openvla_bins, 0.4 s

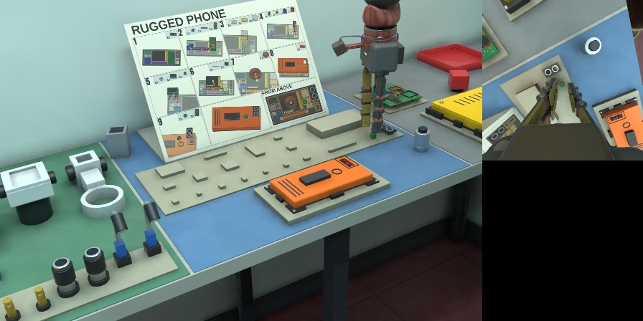R 284 -85 1153, 6 87 48, 8 48 -87, 23. Camera 545, -6 -87 -48

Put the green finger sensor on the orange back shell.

129 129 129 127 130 129 44
